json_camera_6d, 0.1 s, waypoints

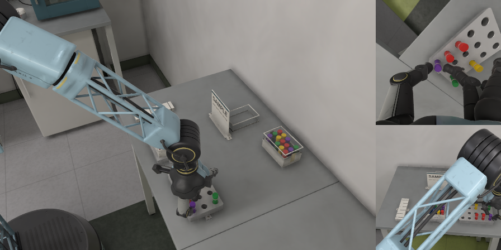R 12 231 986, 8 69 72, 37 -69 62, 25, tips 0 -25 176, 30 124 157, 0 23 178, -30 123 159. Base. Camera 910, -5 -73 -68
{"arm": {"position": [0.012, 0.231, 0.986], "rotation": [-0.925, -0.215, 0.312, 0.370, -0.691, 0.621], "gripper": 0.025, "thumb": [0.000, -0.025, 0.176], "index": [0.030, 0.124, 0.157], "middle": [0.000, 0.023, 0.178], "ring": [-0.030, 0.123, 0.159]}, "base": [0.000, 0.000, 0.000]}

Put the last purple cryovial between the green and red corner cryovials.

{"arm": {"position": [0.012, 0.231, 0.986], "rotation": [-0.925, -0.215, 0.312, 0.370, -0.691, 0.621], "gripper": 0.016, "thumb": [0.000, -0.020, 0.176], "index": [0.030, 0.124, 0.157], "middle": [0.000, 0.017, 0.178], "ring": [-0.030, 0.125, 0.156]}, "base": [0.000, 0.000, 0.000]}
